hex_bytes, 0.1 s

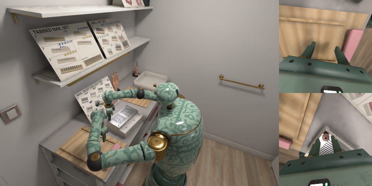R -190 844 900, 0 100 0, -30 0 95, 36. L -222 865 707, -1 100 0, 84 0 -55, 64. Base. Camera 971, 4 55 84, 100 -7 0

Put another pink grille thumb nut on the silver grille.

76E8147398008007E6AC680080080080080080069F800800800
